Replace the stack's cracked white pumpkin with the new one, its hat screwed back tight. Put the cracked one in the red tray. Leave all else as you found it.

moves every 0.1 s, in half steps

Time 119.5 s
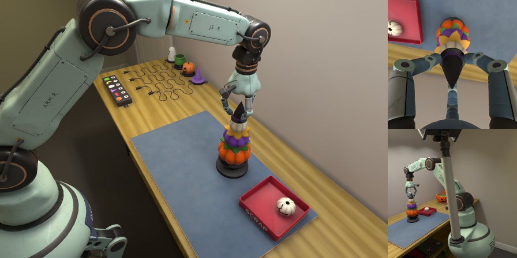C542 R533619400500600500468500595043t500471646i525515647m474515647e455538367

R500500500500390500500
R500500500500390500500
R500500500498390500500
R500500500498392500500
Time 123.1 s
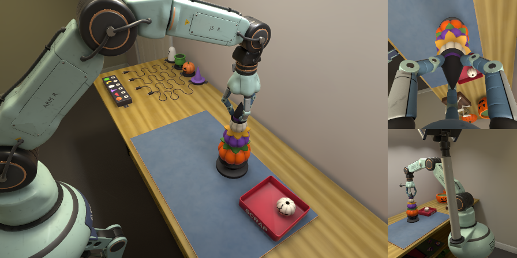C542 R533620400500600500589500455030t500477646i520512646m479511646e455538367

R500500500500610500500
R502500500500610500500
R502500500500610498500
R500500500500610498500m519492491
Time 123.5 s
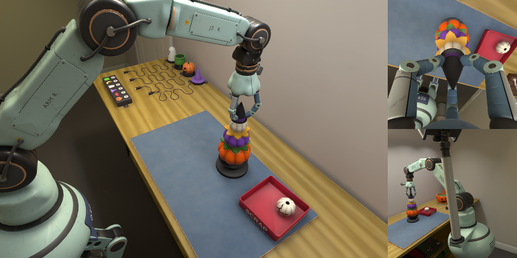C542 R533620400500600500526500404030t500477646i520512646m480511646e455538367

R500500500500610500500
R502500500500610500500
R502500500500610500500
R500500500500612500500
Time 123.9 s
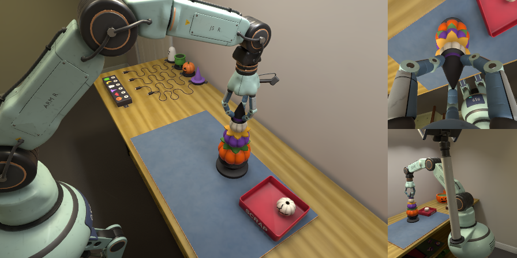C542 R533620401499600500446500416030t500477646i520512646m480512646e455539367

R500500498500602500500
R500500498500564498500m517490492
R500500498500522500500
R500500498500504500500
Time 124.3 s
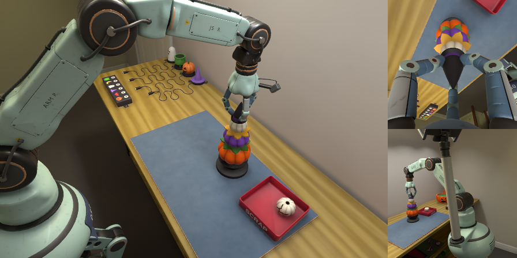C542 R533620401500600500418500442030t500477646i521511646m481513646e455538367

Ri478492490m515489492
hold
Rt500511495i483494493m512491494
Rt500504498i494497498m504497498
R500498500t500499500i501500500m499501500
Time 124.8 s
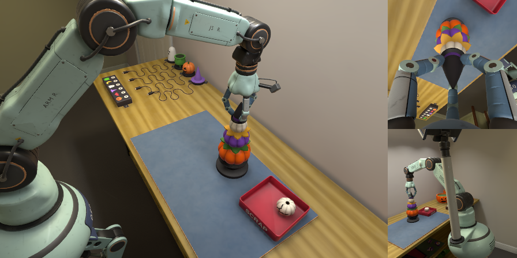C542 R533620401500600500418500443032t500476646i522511647m480513646e455538367

R500498500500498500500t500497500i503501500m498502500
R500500500500490500500t500496500i504502500m496502500
R500500498500452500500m497502500
R500500500500412500500t500498500m498501500
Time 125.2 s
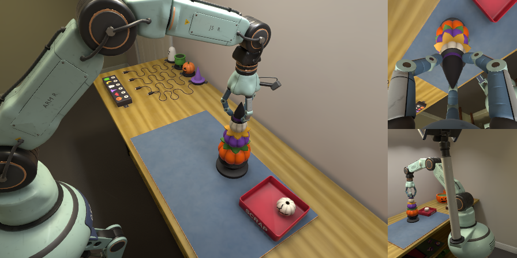C542 R533620400500600500436500424041t500472646i526513647m477515646e455538367

R500500500498394500500t500498500i501501500m498500500
R500500500498392500500
R500500500500390502500i500501499m498500500
R500500500500392502500
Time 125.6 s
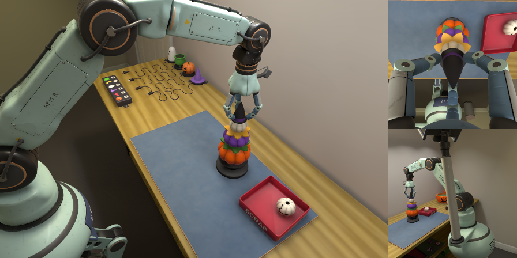C542 R533620400500600500513500401043t500470646i526514646m475515646e455539367

R500500500500390500500i500501500
R500500500500392500500
R500500500500390500500
R500500500500390500500
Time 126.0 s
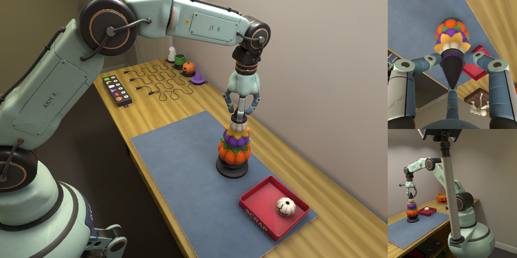C542 R533620400500600500582500443044t500470646i526515647m474515646e455538367

R500500500500392500500
R500500500500392500500
R500500500498388500500
R500500500498398500500
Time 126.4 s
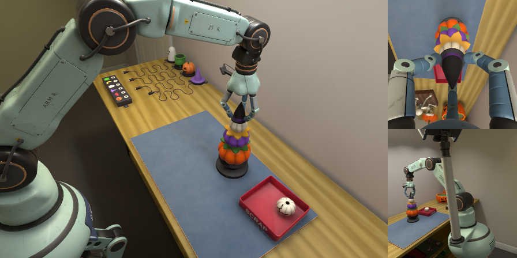C542 R533620400501600500598500522044t500470646i526515647m474515646e455538367

R500500500500436502500
R500500500
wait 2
Rt500504500i496498500m503498500
hold
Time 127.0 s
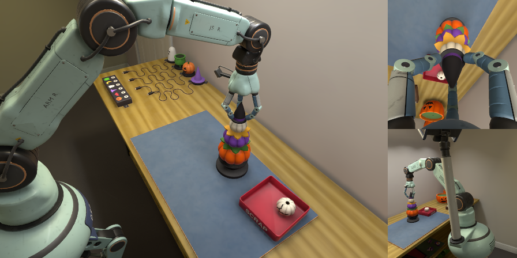C542 R533620401500600500592500539042t500471646i526514647m475515646e455538367

Rt500504500i495498500m503498500
R500500500500502498500t500504500i495498500m503498500
Rt500504500i496498500m503498500
R500500500500508500500t500499500i500500499m503498500
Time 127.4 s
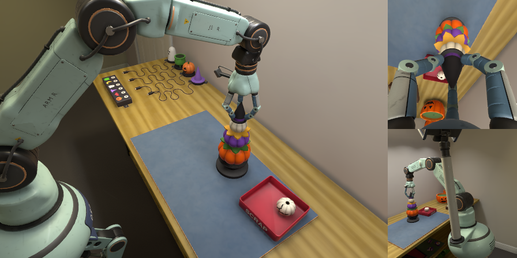C542 R533620401501600500592499538034t500475647i521512647m478513646e455538367

R500502500500546500500t500505498i493496497m506496498
R500504500500588500500t500514494i482490491m516490492
R500504500500606500500t500518492i477489488m519487489
R500504500500600500500t500518492i474490487m519483488
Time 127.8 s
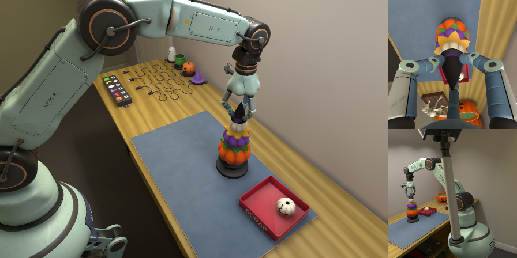C542 R533620400500600500599500485031t500477646i522509646m482515646e455538367

R500504500500564500500t500520491i471490484m520480486
Rt500522489i467489482m521478484
Ri467490482m520477484
Ri467491482
R500504502500502500500m519476484
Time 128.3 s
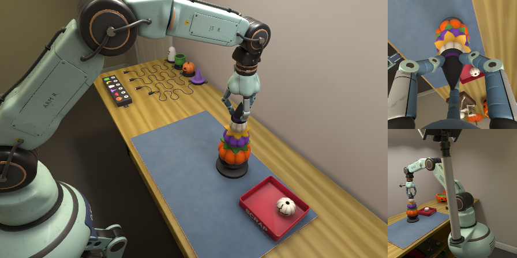C542 R533620400500600500591500458030t500478646i522508646m484516645e455539367

R500506502500508500500
R500510502500520500500
R500510502500550500500i466492482m519475484
R500512502500572500500
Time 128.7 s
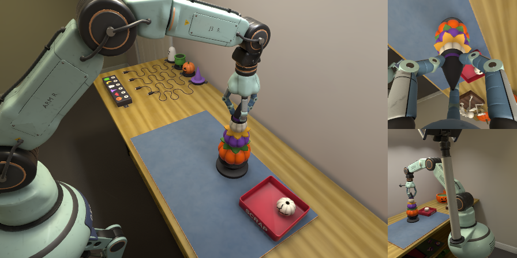C542 R533620400500600500581500442030t500478645i522509646m483516645e455538367

R500512502500552500500i466493482m518473484
hold
hold
Rt501521490i465494482m516471484
R502510502t501516493i473492487m516478488
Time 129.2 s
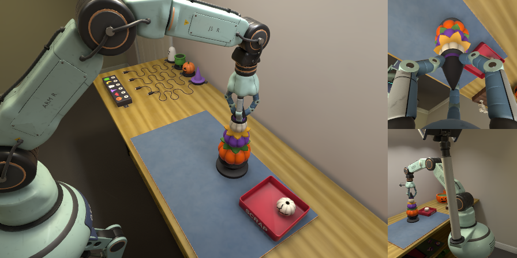C542 R533620400500600500567500426030t500478645i522508646m484516645e455538367

R502506502t500506498i490498497m505493497
R500502502t500499500i501501500m499501500
R502500502500504500500t500497500i502502500m497501500
R502498502t500495500i503503500m495501500
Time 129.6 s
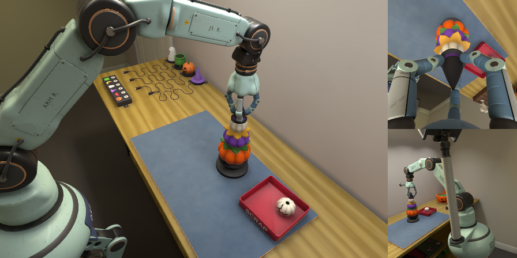C542 R533620401500600500566500425036t500475646i525509646m482519645e455538367

R500486500t500483500i512511500m484505501
R500470500i511510501m481506501
R500448500t500490501m487502501
R498432498i502503500m495499500
